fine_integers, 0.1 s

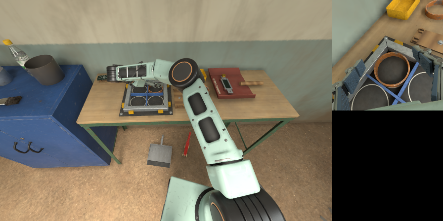R 607 396 910, 70 -38 -60, -48 -88 0, 108. Base. Camera -8 155 1454, 59 16 -79, 26 -97 0
60719,39582,91027,25436,-6439,12742,10797,0,0,0

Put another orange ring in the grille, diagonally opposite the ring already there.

61235,36097,92927,25635,-6494,12452,11191,14,-5,-1
